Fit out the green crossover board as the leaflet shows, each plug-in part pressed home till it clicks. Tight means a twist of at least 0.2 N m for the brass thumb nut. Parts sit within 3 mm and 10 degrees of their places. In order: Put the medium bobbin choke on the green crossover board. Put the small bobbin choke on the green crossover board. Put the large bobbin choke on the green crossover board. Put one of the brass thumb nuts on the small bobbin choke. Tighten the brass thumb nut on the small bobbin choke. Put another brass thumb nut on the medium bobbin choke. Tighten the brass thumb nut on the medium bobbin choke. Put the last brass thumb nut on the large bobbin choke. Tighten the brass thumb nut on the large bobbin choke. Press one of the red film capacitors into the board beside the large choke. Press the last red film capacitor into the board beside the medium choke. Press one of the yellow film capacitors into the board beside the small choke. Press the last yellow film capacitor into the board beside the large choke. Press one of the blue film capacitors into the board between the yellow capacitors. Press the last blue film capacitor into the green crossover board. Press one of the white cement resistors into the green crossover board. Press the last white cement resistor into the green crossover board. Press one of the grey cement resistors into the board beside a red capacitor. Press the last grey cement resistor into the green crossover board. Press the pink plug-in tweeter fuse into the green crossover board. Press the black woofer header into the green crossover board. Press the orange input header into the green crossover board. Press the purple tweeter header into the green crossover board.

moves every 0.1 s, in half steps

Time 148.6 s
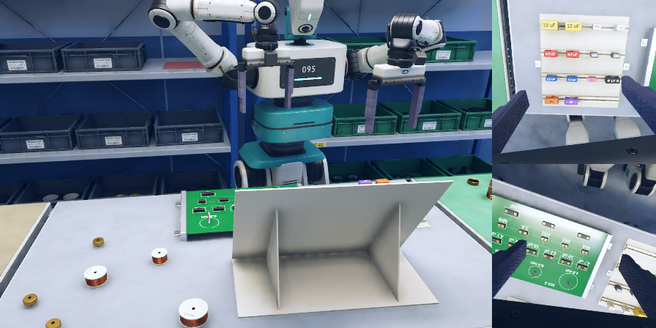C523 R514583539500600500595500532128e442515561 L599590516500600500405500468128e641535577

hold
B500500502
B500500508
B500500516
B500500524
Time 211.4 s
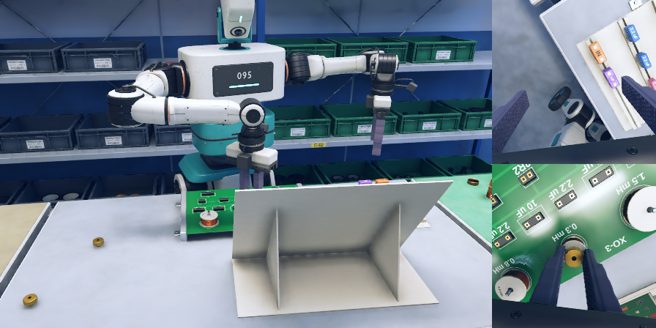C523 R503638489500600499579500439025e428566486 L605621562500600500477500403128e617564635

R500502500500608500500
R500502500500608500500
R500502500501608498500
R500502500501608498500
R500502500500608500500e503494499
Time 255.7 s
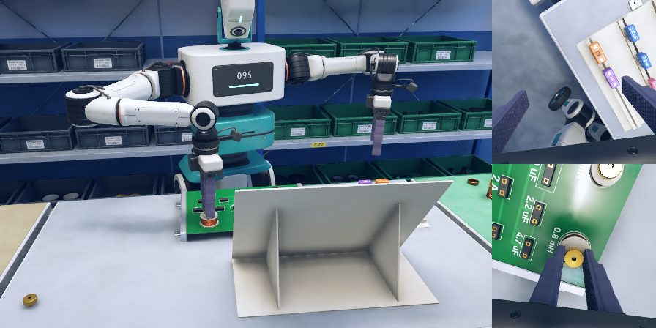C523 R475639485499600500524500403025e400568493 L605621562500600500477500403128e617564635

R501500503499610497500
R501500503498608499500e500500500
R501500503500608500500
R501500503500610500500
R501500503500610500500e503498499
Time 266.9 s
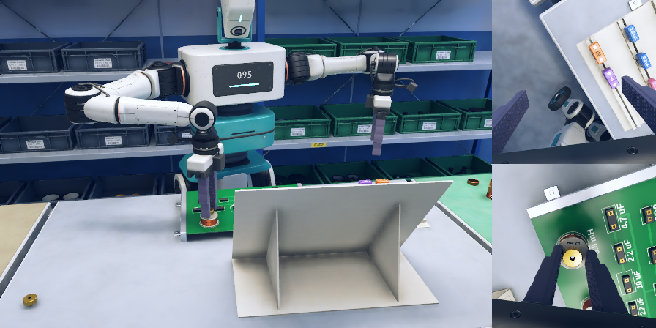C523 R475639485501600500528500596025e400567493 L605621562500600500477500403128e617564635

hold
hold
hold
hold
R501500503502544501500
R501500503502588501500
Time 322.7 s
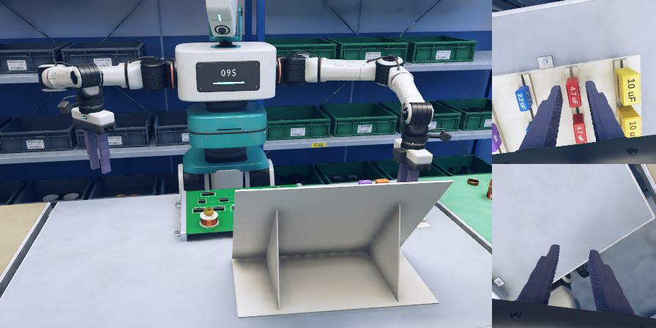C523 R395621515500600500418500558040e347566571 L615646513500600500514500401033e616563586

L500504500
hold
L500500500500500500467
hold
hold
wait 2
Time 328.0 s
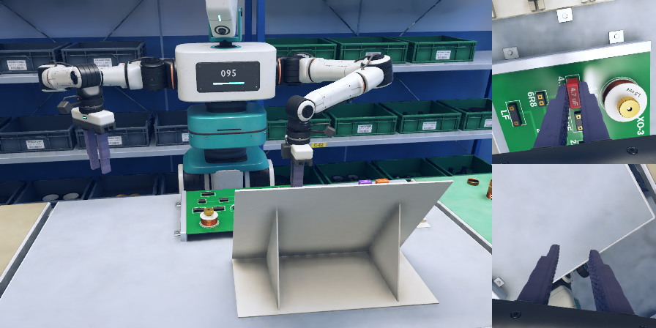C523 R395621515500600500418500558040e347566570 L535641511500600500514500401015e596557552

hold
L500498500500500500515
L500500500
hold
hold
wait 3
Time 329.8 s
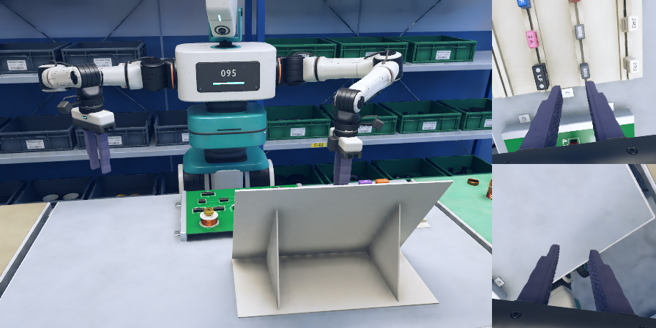C523 R395621515500600500418500558040e347566571 L570636511500600500514500401033e611558573

L600500499
L600500499
L594500501e511498532
L583502503e507500520
L556510501
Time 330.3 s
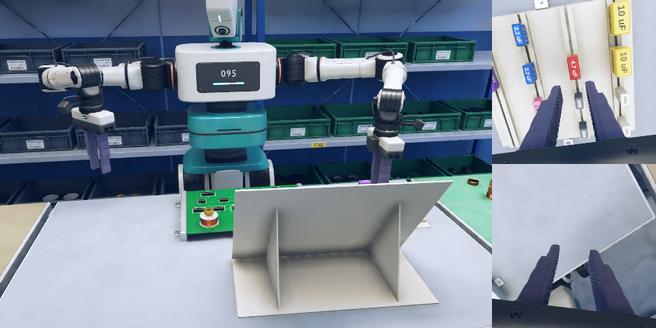C523 R395621515500600500418500558040e347566570 L594636511500600500514500401033e615559583

L530520499
L513514499
hold
hold
L502514501
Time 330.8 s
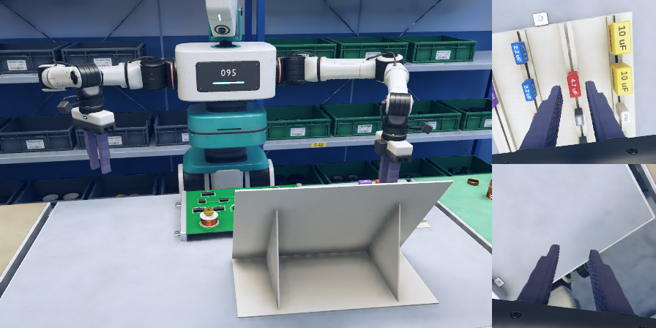C523 R395621515500600500418500558040e346566571 L600639511500600500514500401033e615560584

L502530501
L503534499
L501528498
L500516500
hold
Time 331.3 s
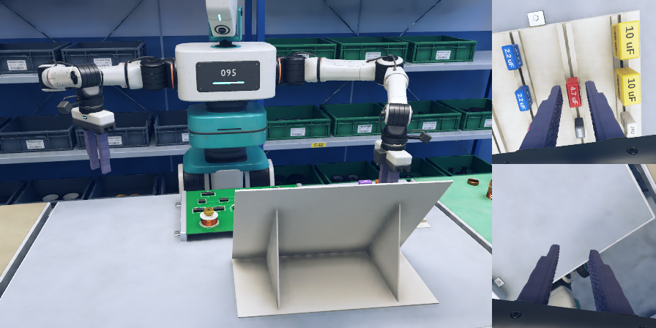C523 R395621515500600500418500558040e347566571 L601646511500600500514500401033e615562583

hold
L500500500500500500467
hold
hold
hold
hold
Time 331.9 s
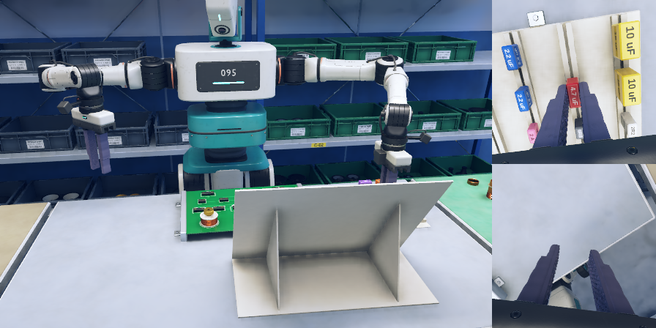C523 R395621515500600500418500558040e347566571 L601646511500600500514500401015e615562583

hold
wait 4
L500480500
L496456500
L475438499
L450434495
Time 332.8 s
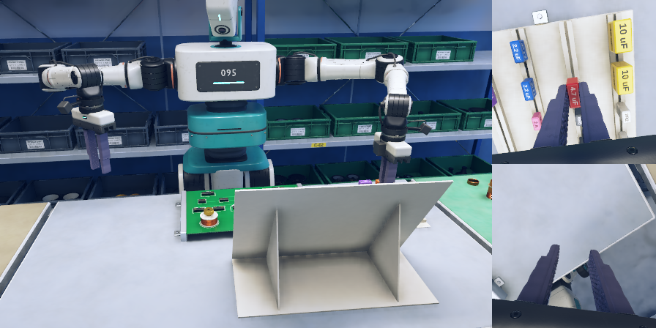C523 R395621515500600500418500558040e347566571 L599637511500600499515499401015e615560584

L423454493502500501500e489474474
L404482492
L396496491
L395500493
L396500491
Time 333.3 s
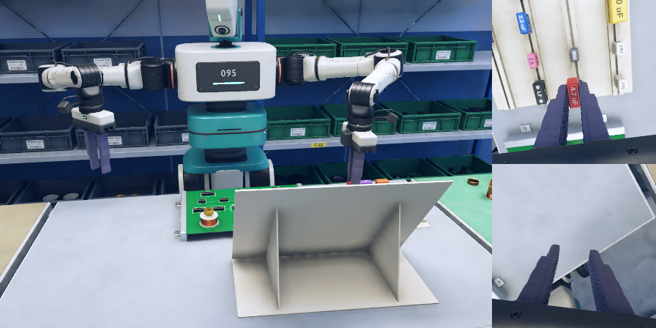C523 R395621515500600500418500558040e347566570 L573631509501600500515500401015e611556573

L396500491
L395500493e461484441
L395500493
L396500491
L396500491
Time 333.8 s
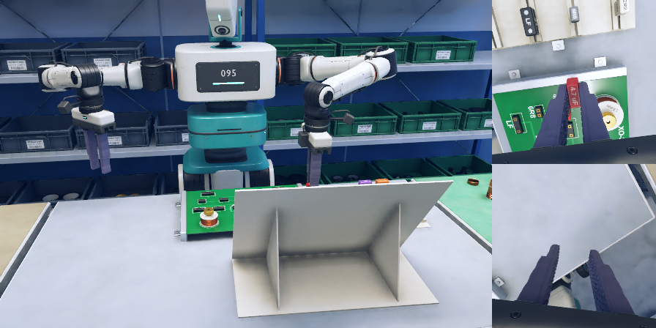C523 R395621515500600500418500558040e347566570 L544631507500600500515500401015e599553556

L396500491
L396500491
L396498491e428490448
L397500494
L396500491
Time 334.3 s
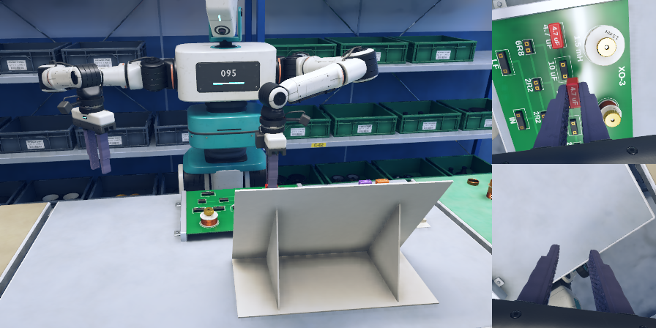C523 R395621515500600500418500558040e347566570 L514631504500600501515501401015e579551540

L396500491
L396500491
L396500491
L396500491
L398500492
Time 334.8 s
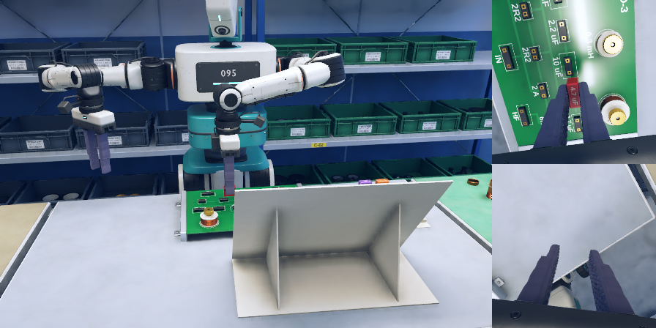C523 R395621515500600500418500558040e347566570 L488631502500600501515501401015e553553531

L404502492
L414508494
L444520495497500501500
L474530496
L493520497
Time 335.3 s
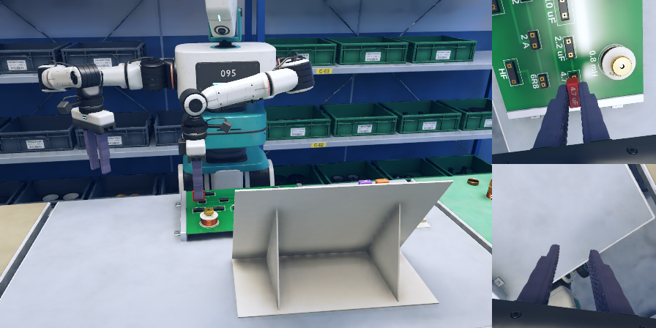C523 R395621515500600500418500558040e347566570 L466635501500600500515500401015e534557530

L501506498
hold
hold
L502510501
L502518501
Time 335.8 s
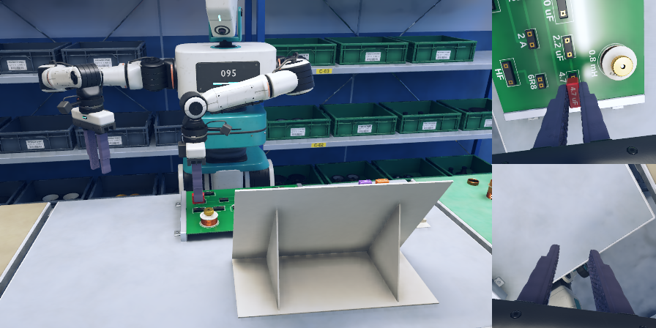C523 R395621515500600500418500558040e347566570 L466637501500600500515500401015e535558529

L503518499
L501514498
L500512500
L502514501
L502520501
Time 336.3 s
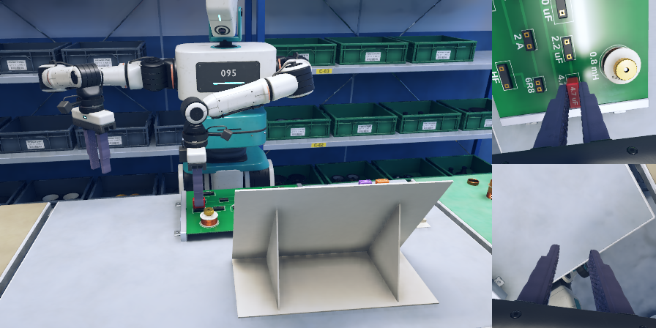C523 R395621515500600500418500558040e347566570 L466640501500600500515500401015e535559529

L504526501
L504524501
hold
hold
L502508501
L502498501
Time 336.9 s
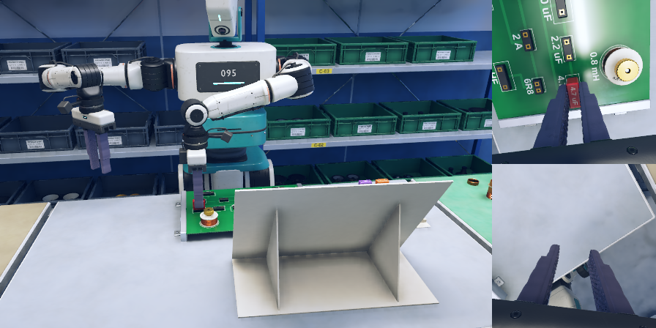C523 R395621515500600500418500558040e347566571 L466641501500600500515500401015e534560529

L502496501
hold
hold
hold
L502498501500500500515
L502500501
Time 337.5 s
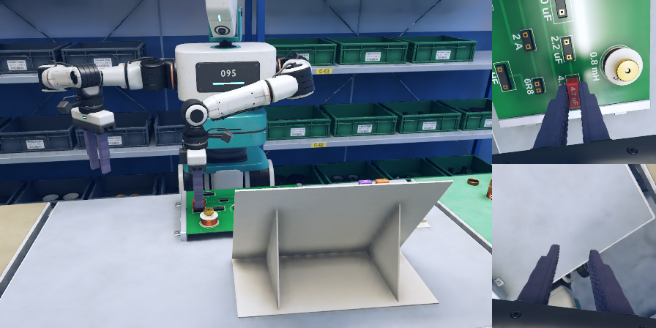C523 R395621515500600500418500558040e347566570 L466641501499600500515500401015e535560529

hold
hold
hold
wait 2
L500480500500500500509
L507460498
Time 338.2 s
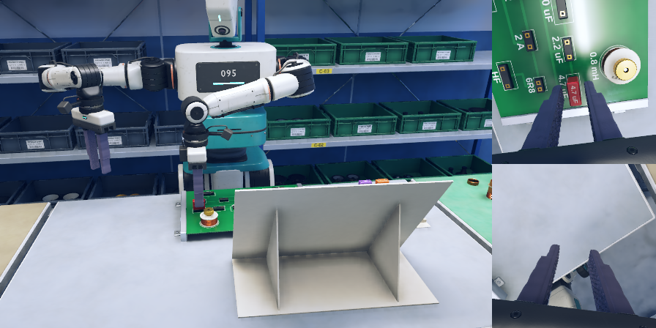C523 R395621515500600500418500558040e347566570 L467638501500600500515500401031e535559529

L535460499
L561470498e558474501
L586484495e576480504
L599496494e587490509
L603500496e588492516
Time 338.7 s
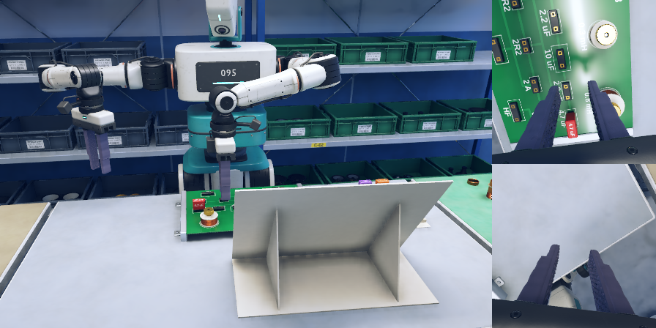C523 R395621515500600500418500558040e347566571 L488633499499600499515499401039e553553531

L603500496
L605500496
L605500495
L604500494
L603500496
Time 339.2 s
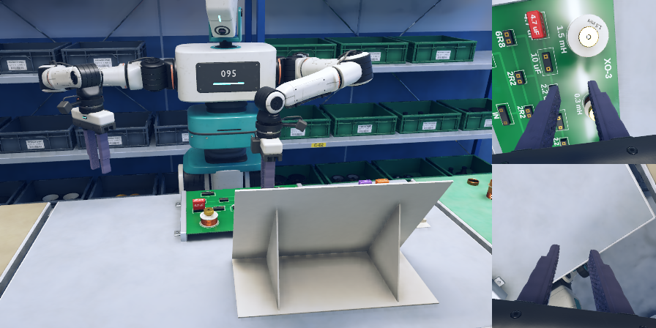C523 R395621515500600500418500558040e347566570 L517633498499600499515500401039e577553539

L603502496
L604502494
L603500496e553500540
L603500496e549496543
L603500496
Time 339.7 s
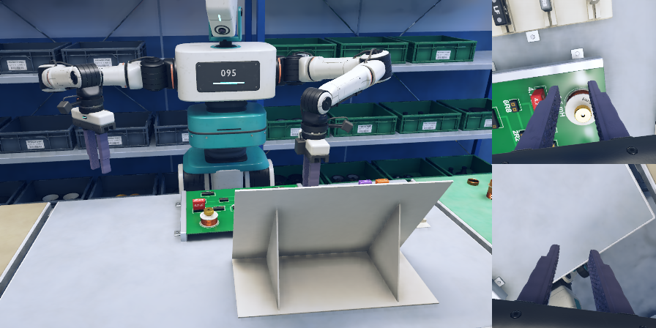C523 R395621515500600500418500558040e347566571 L546633497499600500515500401039e594554551

L603500496
L604500494
L604500494
L603500496
L604500494
